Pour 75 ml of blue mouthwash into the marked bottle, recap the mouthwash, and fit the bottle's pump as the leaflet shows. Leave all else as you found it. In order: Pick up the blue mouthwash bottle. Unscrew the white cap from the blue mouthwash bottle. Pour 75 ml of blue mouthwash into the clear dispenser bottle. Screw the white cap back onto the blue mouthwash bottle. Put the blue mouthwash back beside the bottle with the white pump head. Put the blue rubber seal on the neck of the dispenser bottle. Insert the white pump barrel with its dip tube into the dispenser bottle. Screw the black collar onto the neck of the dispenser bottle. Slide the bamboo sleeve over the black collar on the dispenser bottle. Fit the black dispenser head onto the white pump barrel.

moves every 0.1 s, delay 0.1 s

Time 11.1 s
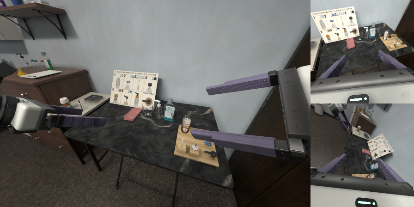C531 R530537306436546561548462579128e627558258 L443558326542560568588493452128e368564244 E503530

hold
B500500504
B500500515
B500500530
R499500500 L499500500 B500500545
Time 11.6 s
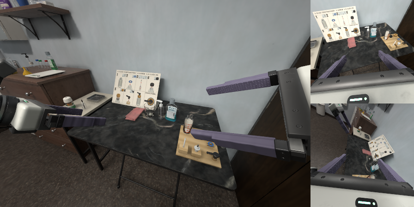C531 R529537306435546560547462580128e627558258 L442558325541561568588493453128e368564244 E503530

B500500556
R499500500 L499500499 B500500564
B500500569
B500500571
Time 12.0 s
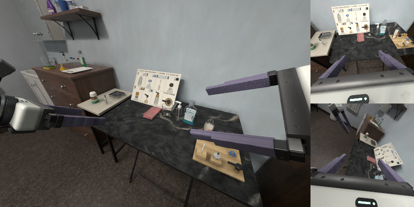C531 R527537306434546559546462580128e627558258 L440558324540560569589493455128e368564244 E503530

B500500570
R500500500 B500500565
B500500556
B500500545
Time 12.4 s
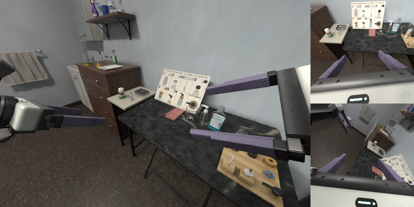C531 R528537306434546560546462580128e627558258 L441558324540560569589493454128e368564244 E503530

B500500532
R501500500 B500500517
L501500501 B504500504
B516500499
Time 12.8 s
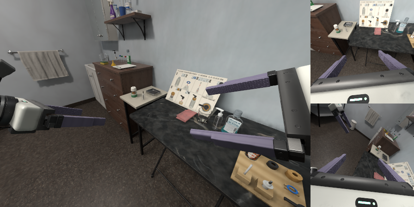C531 R530537306436546561548462579128e627558258 L443558326542560568588493452128e368564244 E503530

B532500499
R500501502 B545500500
B552500501
B552500501
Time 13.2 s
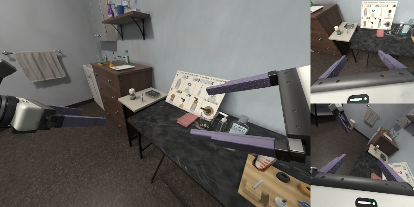C531 R530537311436546561548462579128e628558264 L443558332542560568588493452128e368564250 E503530

B545500500
B532500500
B515500500
B503500497
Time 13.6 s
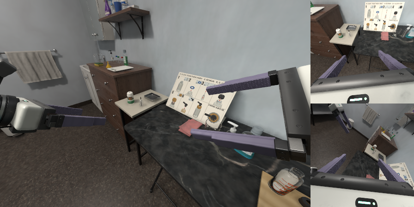C531 R530537306436546561548462579128e627558257 L443559327542561568588493452128e368563244 E503530

B499500488
B501500477
R501501501 L501501501 B503500466
B505500457
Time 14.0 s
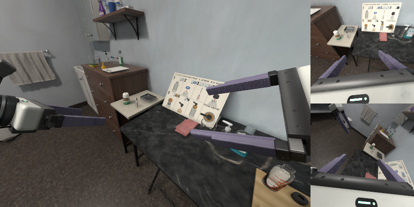C531 R531537305437546562549462578128e627558258 L445558327543560567587493451128e368564244 E503530

R501500500 L501500500 B506500448
B506500440
B507499434
L501499500 B508499429
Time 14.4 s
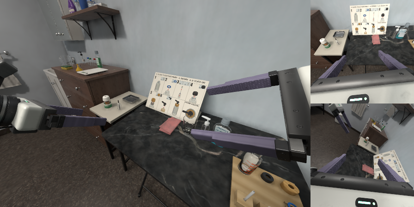C531 R533537305437546563550462578128e628558257 L447559328543561567586493450128e368563244 E503530

R501500500 B508500425
B507500422
B507499422
B508499423
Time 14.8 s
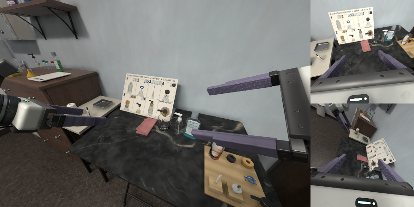C531 R533537305438546563551462578128e628558257 L447558328544561567586493450128e368563245 E503530

B508500425
B507500428
B506499434
B506499441
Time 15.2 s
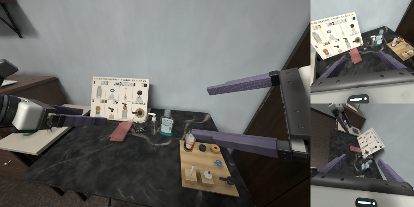C531 R533537305437546563550462578128e628558257 L447558328543561567586493450128e368563244 E503530

B506500449
R499500500 L499500500 B505500457
B503500467
R499500500 B502500477
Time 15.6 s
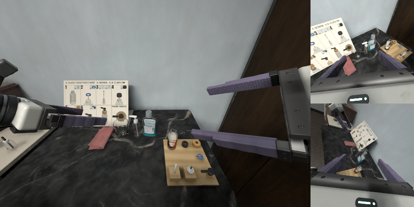C531 R532537305437546562549462578128e628558257 L445558327543561567587493451128e368563244 E503530

B501500488
L499500500
L499500499
hold
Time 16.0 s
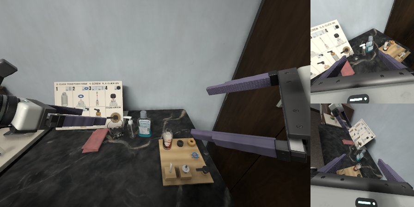C531 R530537305436546561548462579128e627558258 L443558326542561568588493452128e368564244 E503530

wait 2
R500499500 L500499500
R500495500e500495500 L500495500e500495500
R500489500e500488500 L500488500e500488500
R500483500e500483500 L500482500e500482500
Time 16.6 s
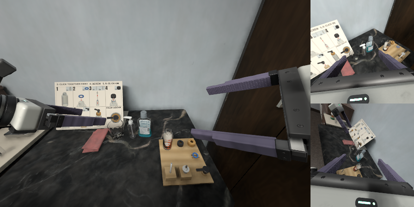C531 R530536306436546561548462579128e627557258 L443558326542561568588493452128e368563244 E503530

R500478500e500479501 L500479500e500478500
R500474500e499475503 L500474500e499474501
R500475500e499476503 L500475500e499475501
R500478500e499479501 L500479500e500478500
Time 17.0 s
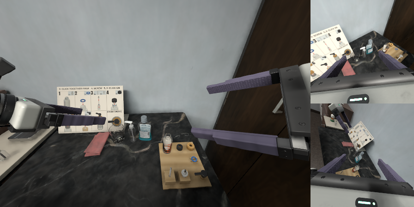C531 R530535305436546561548462579128e627556259 L443556326542560568588493452128e367561245 E503530

R500480500e500480499 L500480500e500480500
R500480500e500480499 L500479500e500480500
R500479500e500479500 L500479500e500479500
R500479500e500479500 L500479500e500479500
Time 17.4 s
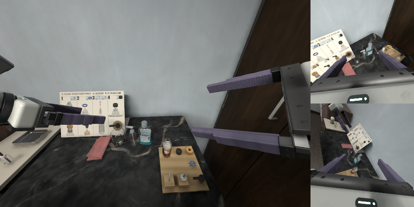C531 R530534305436546561548462579128e627556259 L443556326542561568588493452128e367561245 E503530

R500481500e500480499 L500481500e500481500
R500481500e500481499 L500481500e500481500
R500480500e500481500 L500480500e500481500
R500480500e500480500 L500480500e500481500
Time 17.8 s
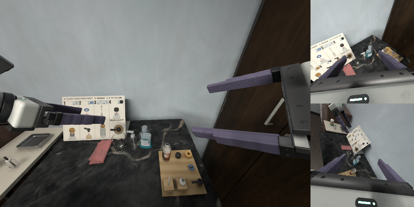C531 R530534305436546561548462579128e627555259 L443556326542561568588493452128e367561244 E503530

R500480500e500480500 L500480500e500480500
R500481500e500480499 L500481500e500480500
R500481500e500481499 L500481500e500481500
R500481500e500481499 L500481500e500481500
